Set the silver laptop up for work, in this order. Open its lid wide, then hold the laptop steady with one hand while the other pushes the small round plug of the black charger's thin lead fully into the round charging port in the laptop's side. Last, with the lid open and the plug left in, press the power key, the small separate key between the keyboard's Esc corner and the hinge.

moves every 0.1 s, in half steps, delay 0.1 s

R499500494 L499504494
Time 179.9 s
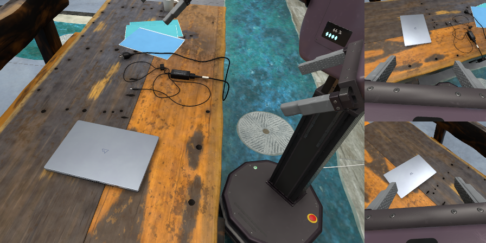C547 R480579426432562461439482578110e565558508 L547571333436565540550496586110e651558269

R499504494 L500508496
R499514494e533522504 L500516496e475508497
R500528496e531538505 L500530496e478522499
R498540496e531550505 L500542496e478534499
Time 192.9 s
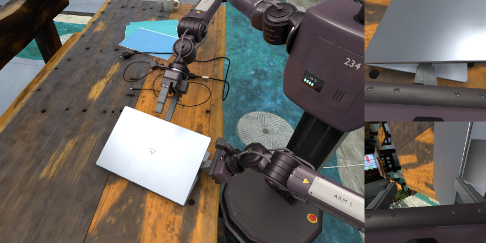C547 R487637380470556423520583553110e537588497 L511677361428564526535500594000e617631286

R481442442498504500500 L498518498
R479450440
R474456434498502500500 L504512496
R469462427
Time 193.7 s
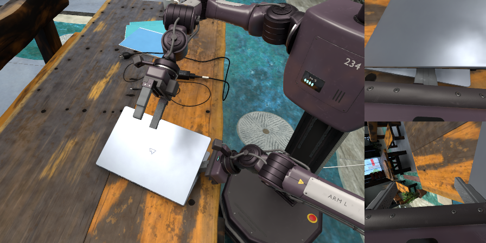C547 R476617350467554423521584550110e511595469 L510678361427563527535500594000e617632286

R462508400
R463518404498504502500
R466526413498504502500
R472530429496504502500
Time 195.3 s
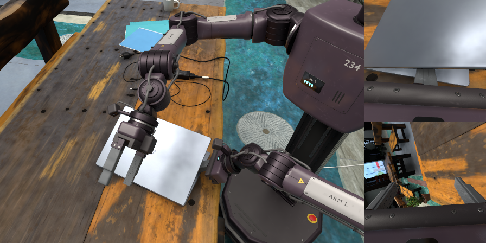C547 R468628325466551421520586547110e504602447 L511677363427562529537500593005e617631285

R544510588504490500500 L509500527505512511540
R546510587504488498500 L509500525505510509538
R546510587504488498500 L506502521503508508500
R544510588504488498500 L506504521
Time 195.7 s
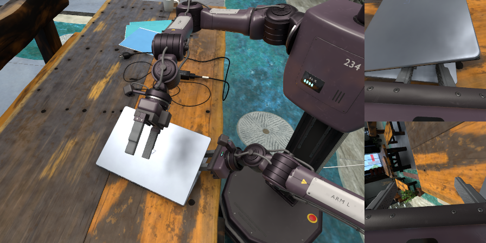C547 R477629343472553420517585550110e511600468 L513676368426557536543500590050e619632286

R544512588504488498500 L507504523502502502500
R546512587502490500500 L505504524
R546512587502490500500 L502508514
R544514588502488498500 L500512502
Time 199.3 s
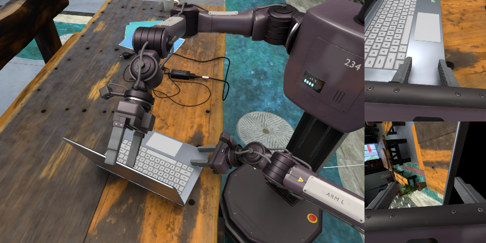C547 R465621319477553418515585551110e503598444 L514678373425554537544500590050e618634288

R472530447498502502500
R476530452
R479528458498502500500
R482526462
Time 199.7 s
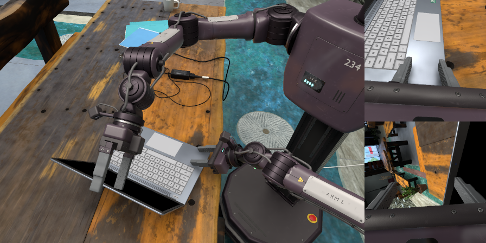C547 R460626311476552418515585550110e502600434 L514678373425554537544500590050e618634288

R487518475498502500500
R495508489
hold
hold
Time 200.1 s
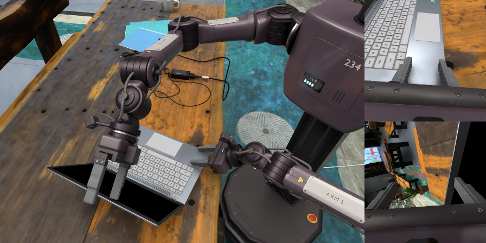C547 R459628309475552418515586549110e502601432 L514678373425554537544500590050e618634288

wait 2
R510492517500500500495 L516502482494500487500
R519478544500500500486 L526488465490500479485
R520476572503506494500e507486594 L511484440492500485500
R518484590506512485477e511484595 L492492416497500492470
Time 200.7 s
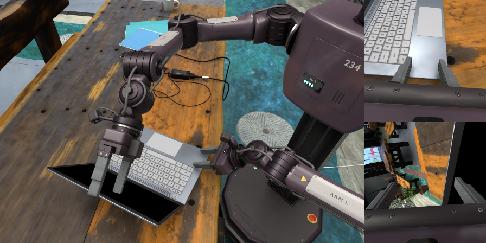C547 R462625316474552418516585549110e503599442 L517676369430562535544500590050e619630284

R503506596509522477500e514484585 L482500397
R485530598515532470481 L480502392500500498460
R473540598516540468500 L478502394500500500470
R471542600514542468493 L479504402500500500476
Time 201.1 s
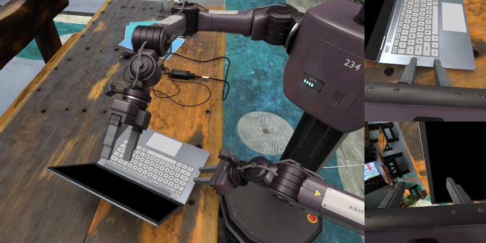C547 R461626338470563429541576550077e505597454 L513675347431564534544500590017e625624279

R473542602512544468500 L485502421
R475542601509546469493 L490502445
R481542601507546469500 L495504470
R483542601505548469495
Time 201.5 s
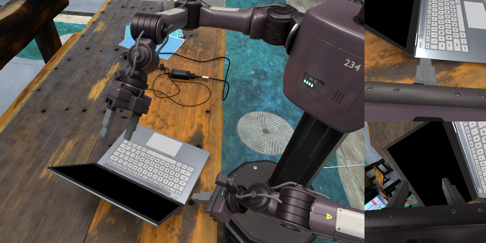C547 R456635361465575445572560536063e508597464 L510675332431564534544500590000e627622277

R487540600501548472500
R489542600501548474496
R489540600499550474500
R491540598497550474497
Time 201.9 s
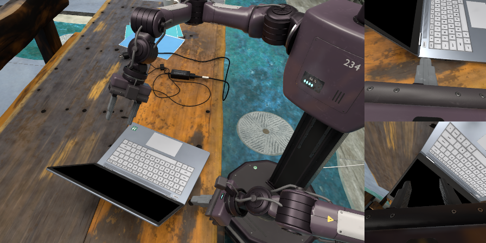C547 R453643384464583459591542505054e514597474 L510675332431564534544500590000e627622277

R493540599497550474500
R493540599497552476497
R493538599497552478500
R495538599496552478497
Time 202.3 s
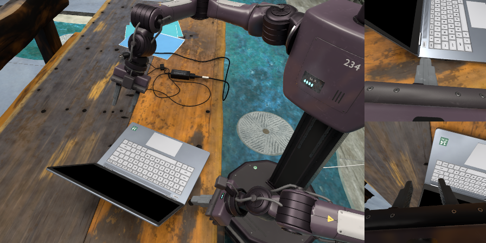C547 R452651406466589470591524468048e520595483 L510675332431564534544500590000e627622277

R497538599496554478500
R497538599496554480497
R497540599496554482500
R497538599498554484497
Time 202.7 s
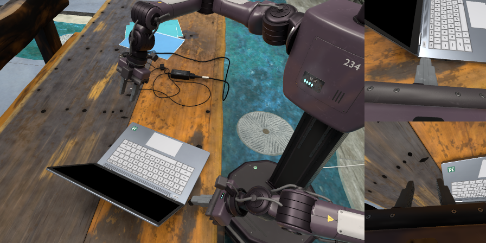C547 R451661432470593481570508429042e527593490 L510675332431564534544500590000e627622277

R497538599498556486500
R497538599498556486497
R497534595499552488500
R498532585499548492500
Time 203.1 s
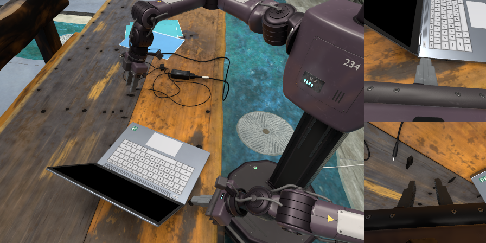C547 R451667452473596490539501408036e531591493 L510675332431564534544500590000e627622277

R499526563499538494500
R501516540502524496500
R500508518502512498500
hold
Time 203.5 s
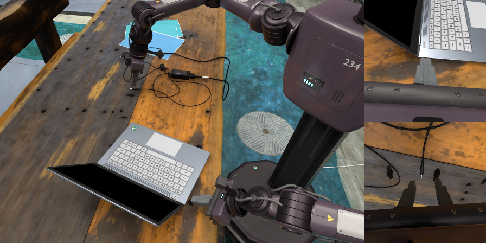C547 R450672465476597496515500401036e533590494 L510675332431564534544500590000e627622277

R500502496
hold
R500504496500500500497
R500520496500500502500
R497538494
